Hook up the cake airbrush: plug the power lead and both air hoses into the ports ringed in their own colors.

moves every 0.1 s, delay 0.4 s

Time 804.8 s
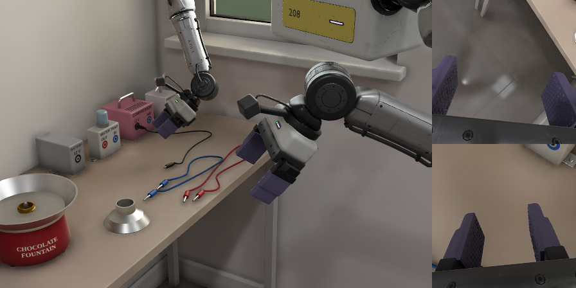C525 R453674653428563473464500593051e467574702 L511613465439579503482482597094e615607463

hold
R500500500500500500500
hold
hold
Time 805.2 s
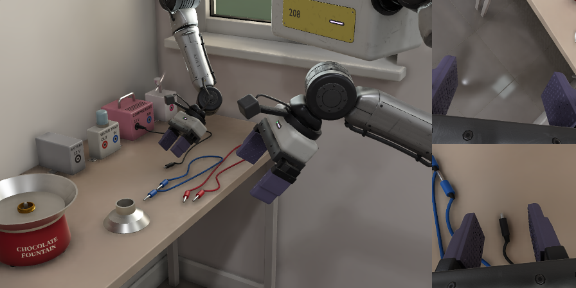C525 R460682640438560450437500577051e468583699 L511613465439579503482482597094e615607463

R500503500499499502469
R499506500497497503500
R500510499496496504500
R500514500496495504500
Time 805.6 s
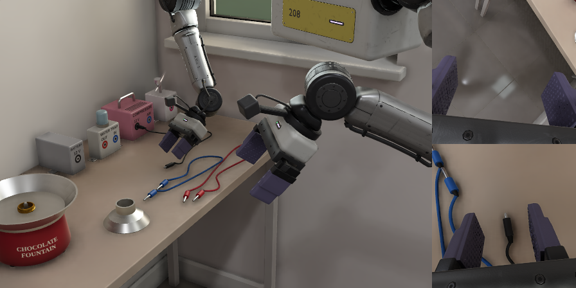C525 R460682639439560448435500576051e468583699 L511613465439579503482482597094e615607463

R501515500497497503500
R500512500
R500507499
hold
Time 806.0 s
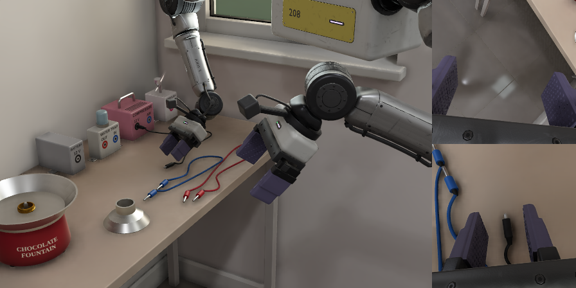C525 R460685639439556444432500574037e469586698 L511613465439579503482482597094e615607463

hold
R499500500500500500481
hold
R499501500
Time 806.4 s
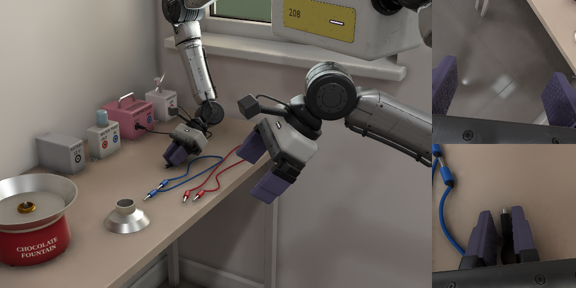C525 R460690639439553441430500572020e471591697 L511613465439579503482482597094e615607463

hold
hold
hold
hold
hold
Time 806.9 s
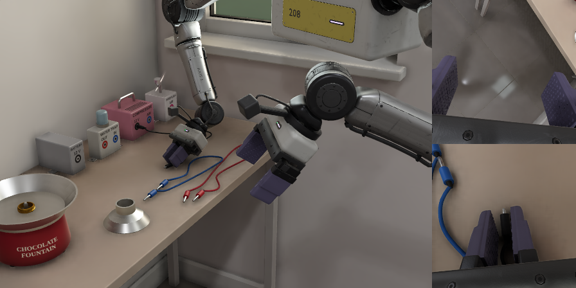C525 R460690639439553441431500572014e471591697 L511613465439579503482482597094e615607463

R501494499500501500500
R500485499500503500500
R492473499500510500500
R483465498500517500500
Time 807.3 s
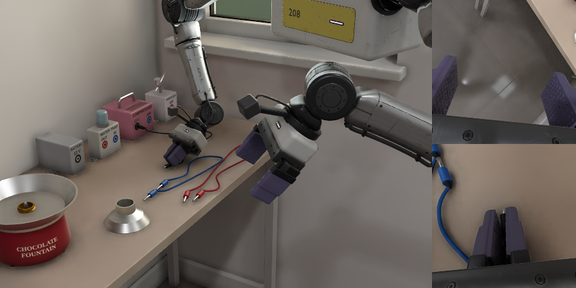C525 R460690639439553441431500572009e471591697 L510613465439579503482482597094e615607463

R470472494500524500500
R460485490500529500500
R454495488500532500500
R453498489500532500500
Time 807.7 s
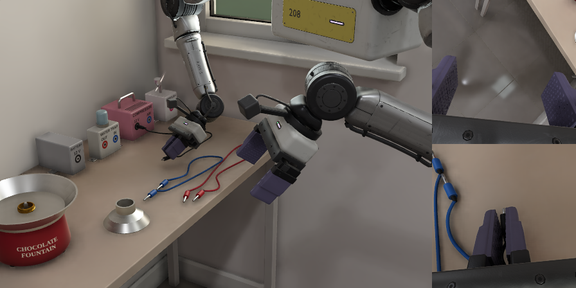C525 R458682639433553447438500579009e470587698 L511613465439579503482482597094e615607463

R453499490500533500500
R454499490500533500500
R454501491500532500500e490526472
R455503494500530500500
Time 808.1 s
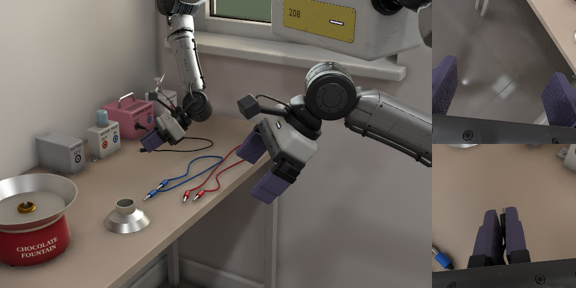C525 R441676635418553479476500597009e467587696 L511613465439579503482482597094e615607463

R458505500500526500500
R463508505501521500500
R473508506501514500500
R482506504500509500500
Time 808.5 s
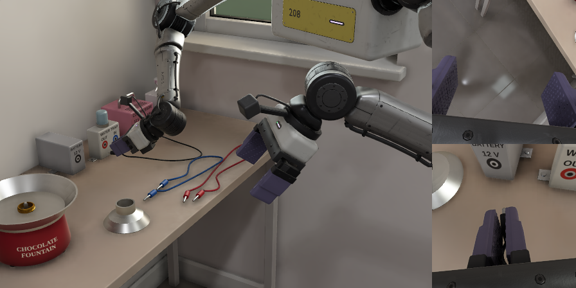C525 R422676630417553519522501597009e465598687 L511613465439579503482482597094e615607463

R491503502
hold
hold
hold
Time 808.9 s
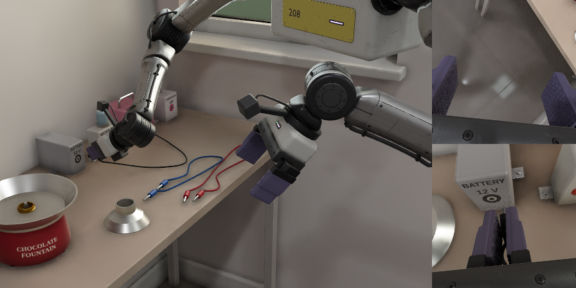C525 R408679632426553541548500588009e462605677 L510613465439579503482482597094e615607463

R498501498
R496502496
R494503495
R494503495500499500500
R494502497
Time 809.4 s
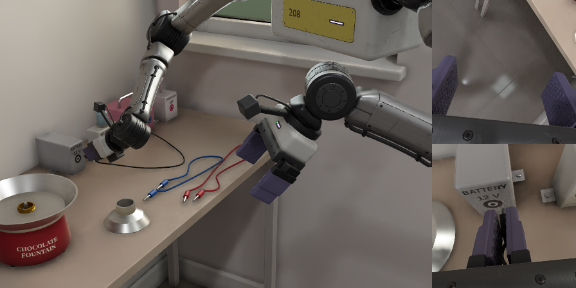C525 R406679632426553542550500587009e462606675 L511613465439579503482482597094e615607463

R495500500
R496500502
R495500503
R493499504500500501500
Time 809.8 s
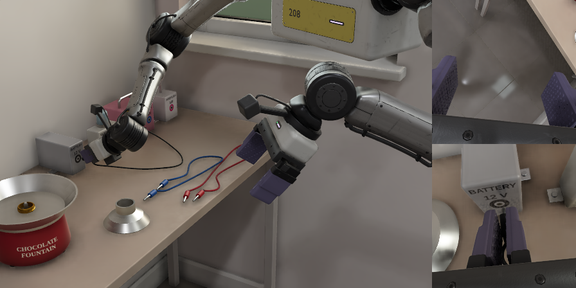C525 R404680630426553542549500587009e461608673 L511613465439579503482482597094e615607463

R490497506501500502500
R487495509
R483494511502501503500
R480493514502501504500
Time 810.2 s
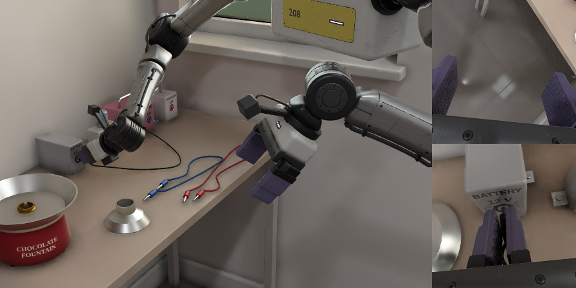C525 R402680630426553542549500587009e461608673 L511613465439579503482482597094e615607463

R476492516503501505500
R472490519503501506500
R470488520
R472488520
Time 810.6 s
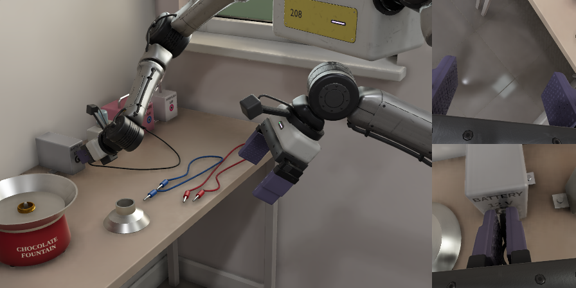C525 R401680631426553541549500587009e461607673 L512613464439579503482483597094e615607463

hold
R472489520
R473490519
R479492514503501505500
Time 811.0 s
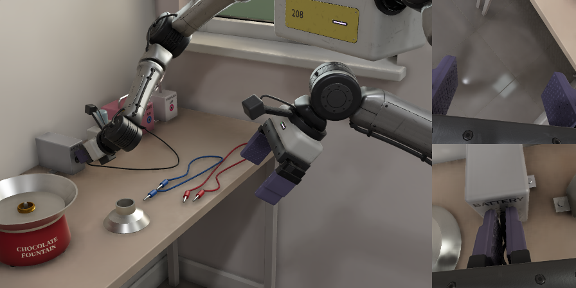C525 R400680631426553541549500587009e460606673 L513613464439579503482483597094e615607463

R487495509502501504500
R495497504501501502500
R502500500500500500500
R503500499
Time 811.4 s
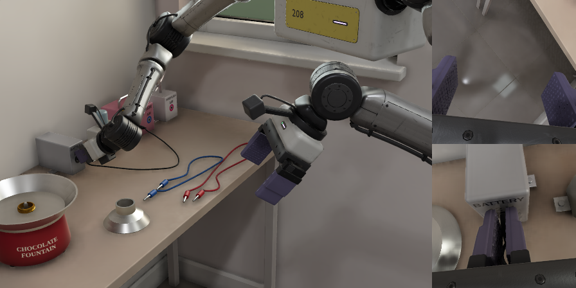C525 R400680631426554541549500587009e460606673 L512613464439579503482483597094e615607463

hold
hold
R501500500 B500500500
hold
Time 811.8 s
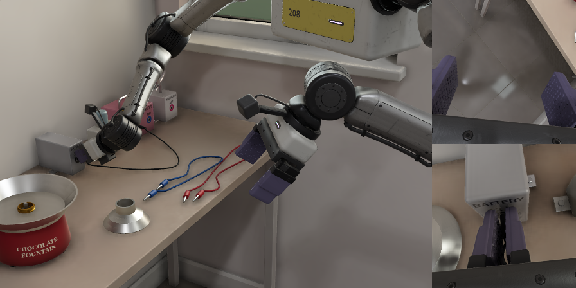C525 R400680631426554541549501587009e461607673 L510613465439579503482482597094e614607463

hold
hold
R500500500
hold
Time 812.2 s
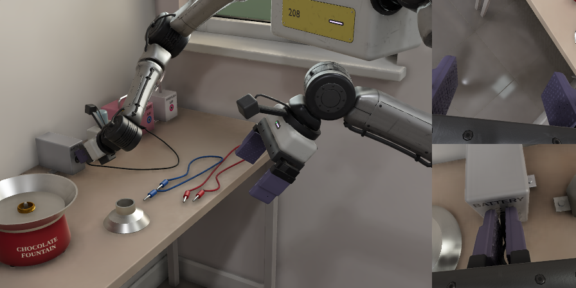C525 R400680631426553541549500587009e461607673 L510613465439579503482482597094e614607463

hold
hold
R500500500500500500515
hold
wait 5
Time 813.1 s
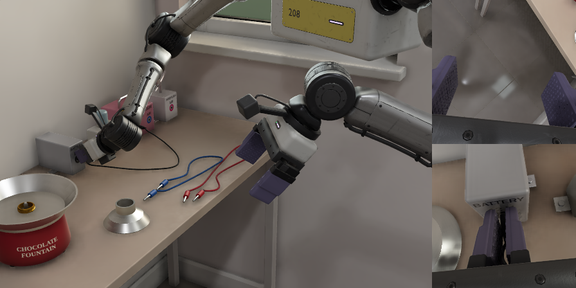C525 R400680631426553541549500587010e461607673 L510613465439579503482482597094e614607463

R502496499500499500500
R505490497500497500500
R511481494500492500500
R517473491500485499527
R525475489499478497500
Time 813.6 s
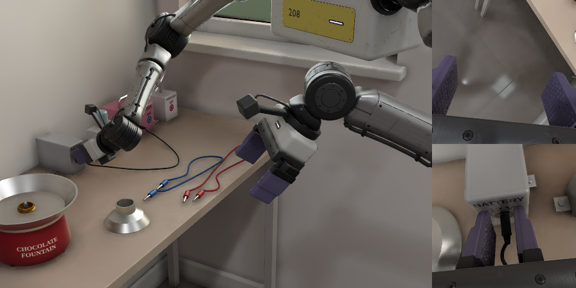C525 R400680631426554541549500587024e461607673 L510613465439579503482482597094e614607463

R533485488499473496500
R538494487499470495500
R540498486500468495500
R539501486500468496500
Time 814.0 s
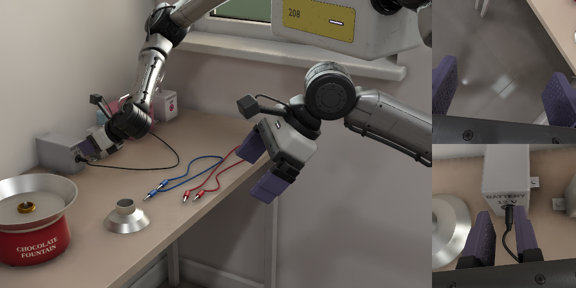C525 R406671628421554529534500594024e460602679 L510613465439579503482482597094e614607463

R540504486500468497500
R541509487500468498500
R542512487500468498500
R542515488500468499500
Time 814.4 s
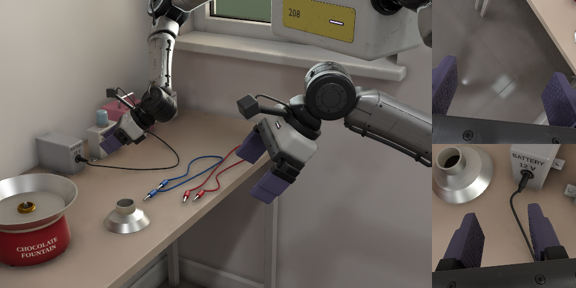C525 R422669623420560493491500600051e461591689 L510613465439579503482482597094e615607463

R542517488500468500500
R541519488499469501500
R537519489498472501500
R528516492499479501500
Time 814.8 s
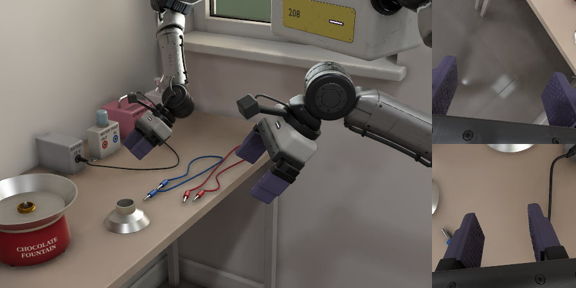C525 R439672617433562459448500585051e463586694 L510613465439579503482482597094e614607463

R519511495499486500500
R510505497499492500500
hold
R501500500
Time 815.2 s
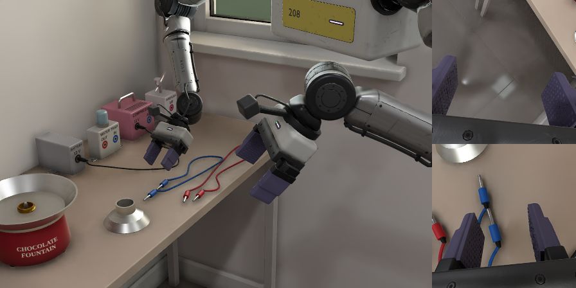C525 R456680613456560434417500556051e466588695 L510613465439579503482482597094e614607463

hold
R500500500500500500472
R499501499499499501500
R498504499497498502500
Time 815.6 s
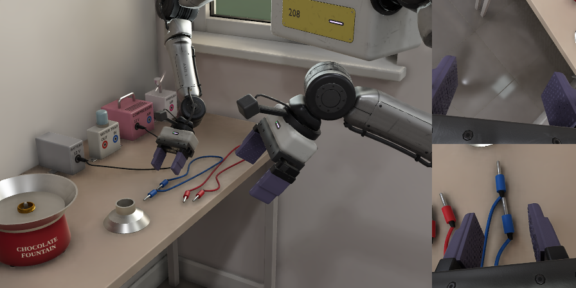C525 R459682612462560429412500547051e467590694 L510613465439579503482482597094e614607463

R499509498496498502500
R499514498495497502500
R500515498496498502500
R500513499
R500509500
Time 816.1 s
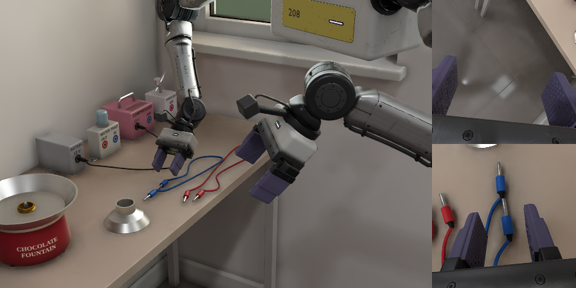C525 R459683612463557427411500545039e467591694 L510613465439579503482482597094e614607463

hold
hold
R499500500500500500478
hold
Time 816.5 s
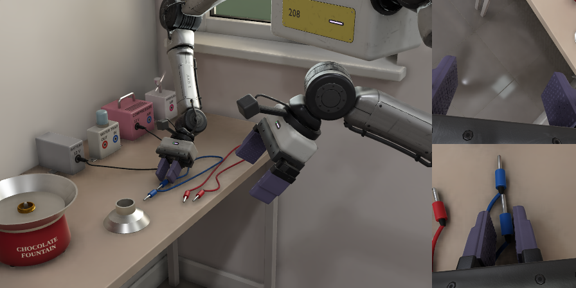C525 R459689611463553424410500544023e469596692 L510613465439579503482482597094e614607463

hold
hold
hold
hold
hold
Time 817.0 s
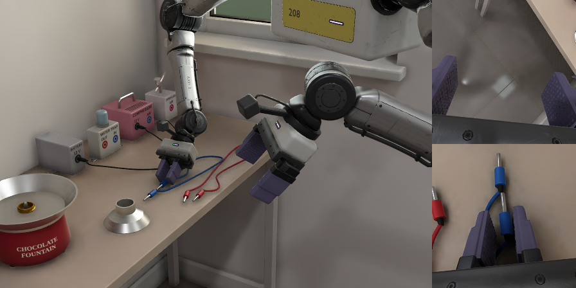C525 R459690611463553424410500544018e469597692 L510613465439579503482482597094e614607463

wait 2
R500493501500501500500
R500484502500504500500
R498472510500510500500e495478510
R497465520500517500500
R496472538500525500500
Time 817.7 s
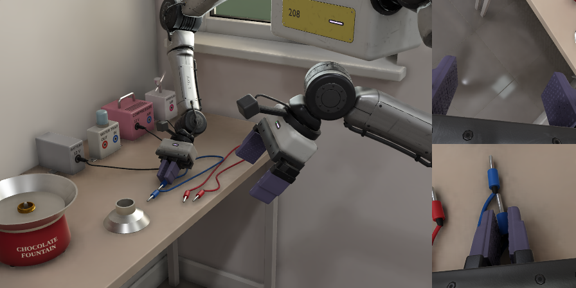C525 R459690611463553424410500544013e469597692 L510613465439579503482482597094e614607463

R496485553500530500500
R496494561500533501500
R496498563500534501500
R496499564500534501500
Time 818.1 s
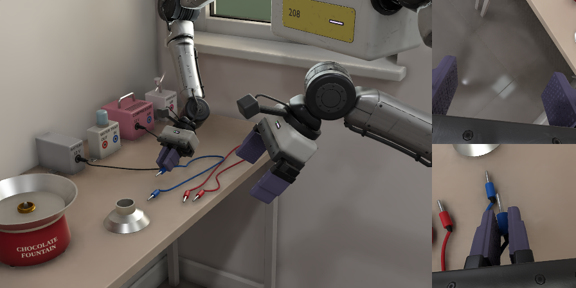C525 R458679615453553430417500556013e468589696 L510613465439579503482482597094e615607463

R497498565500535500500
R498498566501535500500
R499499565501534500500
R497500563500534501500
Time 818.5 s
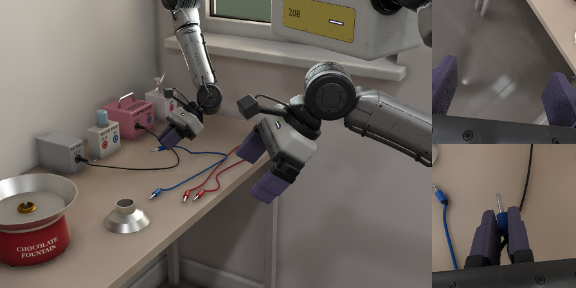C525 R456675639427553458450500587013e470583701 L510613465439579503482482597094e615607463

R495502560500533501500
R490505553500530500500
R486508544500526500500
R486508531500519500500
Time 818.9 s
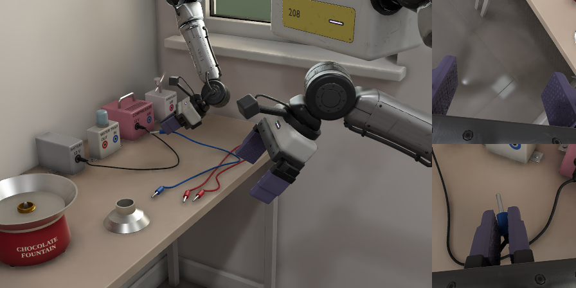C525 R455674667415553498497499600013e471579703 L510613465439579503482482597094e615607463

R490507519500512500500
R495504509500506500500
hold
hold
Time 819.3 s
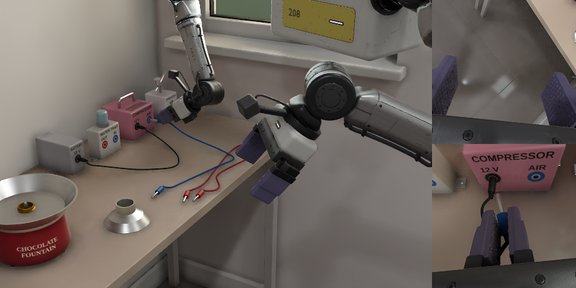C525 R451676689422553533539500592013e471577704 L510613465439579503482482597094e615607463

R500500500
R500500501500501500500
R501503505500503500500
R503506508500506500500
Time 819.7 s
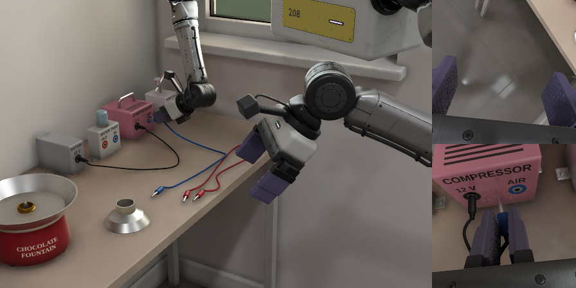C525 R448677694426553542549500587013e471577703 L510613465439579503482482597094e614607463

R504507510499507500500
R503506510499507500500
R501504508500505500500
R500503505500503500500
R498501504
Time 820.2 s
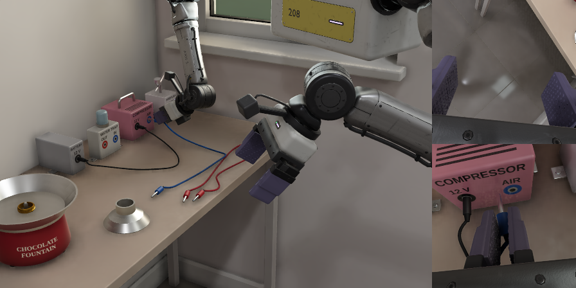C525 R448679696428553545553500585013e471578703 L510613465439579503482482597094e614607463

R495500504
R492499505
R489498506501500500500
R488498508
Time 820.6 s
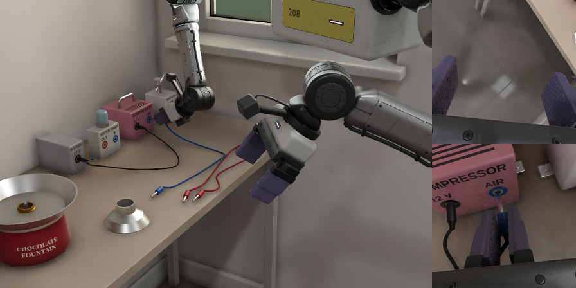C525 R449681699432553550559500580013e472579703 L510613465439579503482482597094e614607463

R488498508501500501500
R483496510502500503500
R480494513503500504500
R479493513503500504500
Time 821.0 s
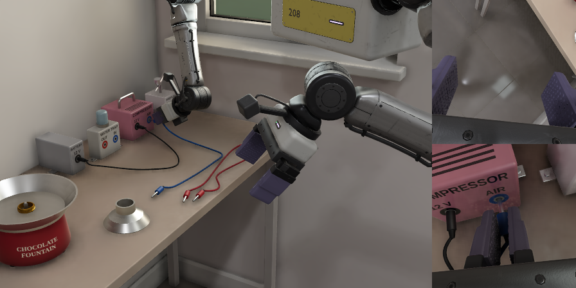C525 R446681701432553550560500580013e471578703 L510613465439579503482482597094e615607463

R475491515504500505500
R471490518504500506500
R468488520505500507500
R468489520
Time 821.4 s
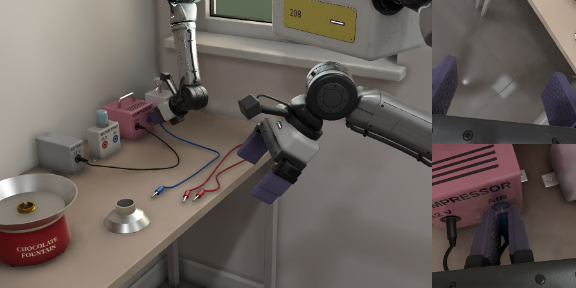C525 R444681702432554550559500580013e471577703 L511613465439579503482483597094e615607463

R470490518504501506500
R471491518
R474492516503500505500
R481494512502500504500
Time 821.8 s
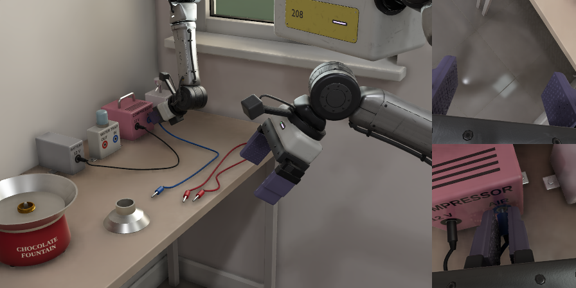C525 R443681702432553550559500581013e470577703 L512613464439579503482483597094e615607463

R489496507502501502500
R497498503501501501500
R503500499500501500500
R504501499
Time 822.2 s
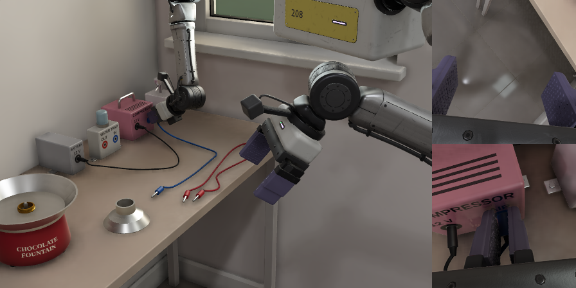C525 R442681703432553550559500581013e470576703 L512613464439579503482483597094e615607463

R504501498
hold
hold
R501501500500500500500
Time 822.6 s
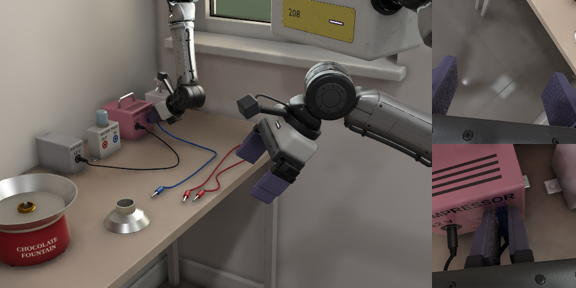C525 R442681703432554550559500581013e470578703 L510613465439579503482482597094e614607463

hold
hold
hold
R500500500500500500500
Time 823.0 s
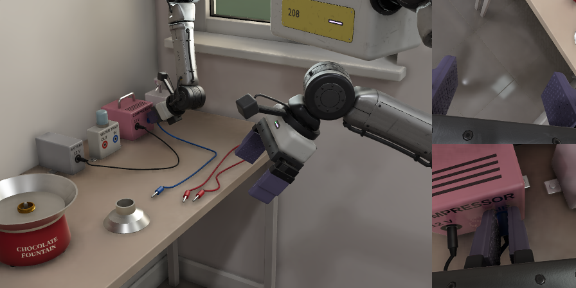C525 R442681703431553550559500581013e471578703 L510613465439579503482482597094e614607463

hold
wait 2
R500500500500500500512
hold
hold
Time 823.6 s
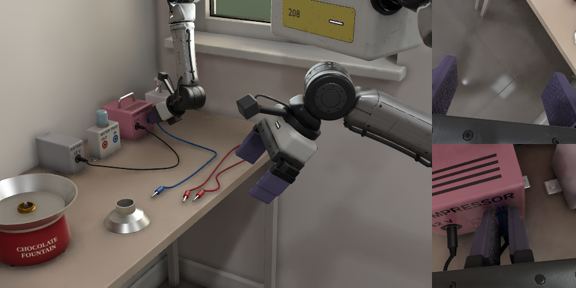C525 R442681703431553550559500581013e471578703 L510613465439579503482482597094e614607463

hold
hold
R503496499499500499500
R506490496499499499500
R508481489499493499500
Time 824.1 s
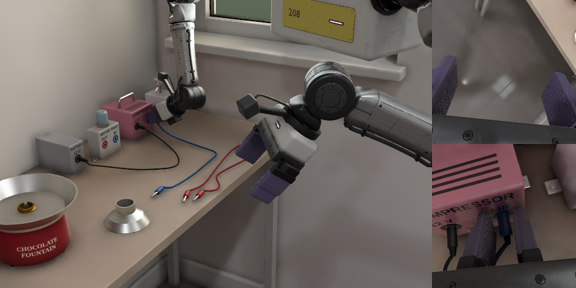C525 R442681703431553550559500581025e471578703 L510613465439579503482482597094e614607463

R509472479499486499525
R507474464499479498500
R505485447499473497500
R504495437499470496500
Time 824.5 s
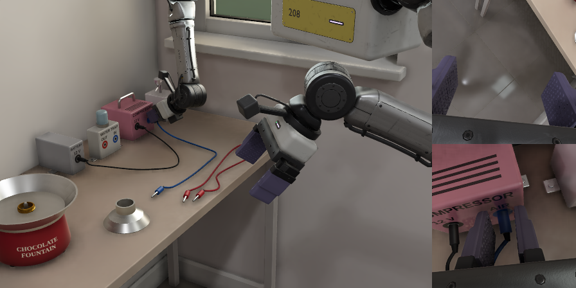C525 R443679702431554549558500581025e470576703 L510613465439579503482482597094e614607463

R504498434499470496500
R504499434499469496500
R505500435500469497500
R505503435500469498500
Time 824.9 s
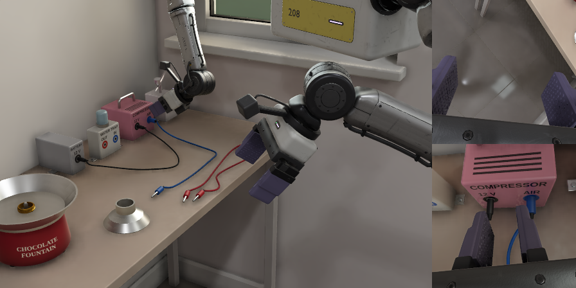C525 R447670688422557527533500594033e468568703 L510613465439579503482482597094e614607463

R506506434500469498500
R506509435500470499500
R506512436499470499500
R506515437499470500500
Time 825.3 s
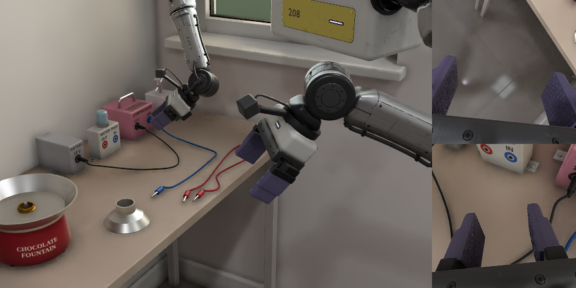C525 R449669661421561492490500599050e468571703 L510613465439579503482482597094e614607463

R507518438499470501500
R507518442499472502500
R506517447498475501500
R505514458498480500500
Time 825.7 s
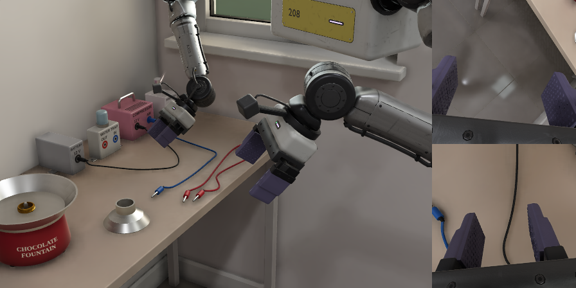C525 R452672633433563460449500586050e469579701 L510613465439579503482482597094e614607463

R504509473499486500500
R502505487500492500500
R501502495
hold
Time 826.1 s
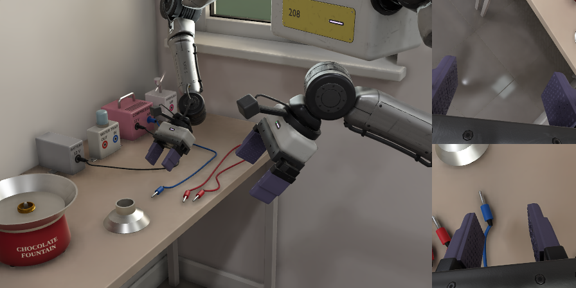C525 R455679609453561436419500559050e469592695 L510613465439579503482482597094e614607463

hold
R499500500500500501472
R499502500498499502500
R500506500496499502500
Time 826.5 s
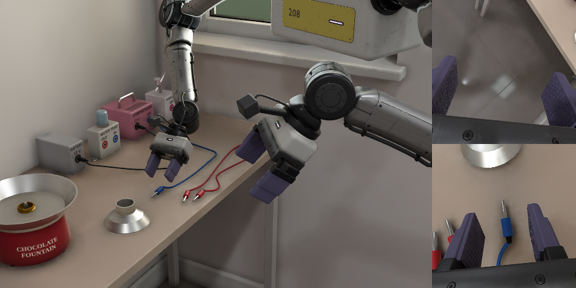C525 R456682602462560430412500548050e469596692 L510613465439579503482482597094e614607463

R501512501495498502500e507510498
R501515501495498503500
R501515500
R501512500
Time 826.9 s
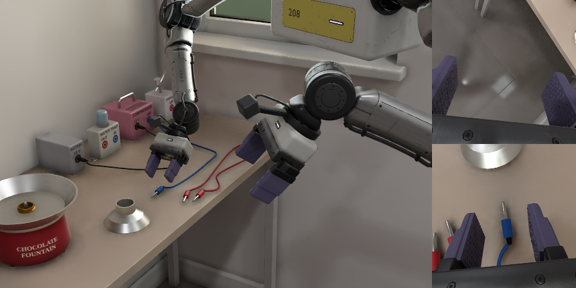C525 R456682601462559429412499547050e469597692 L510613465439579503482482597094e614607463

R500507500
R499503501500500500500
hold
R500500500500500500478
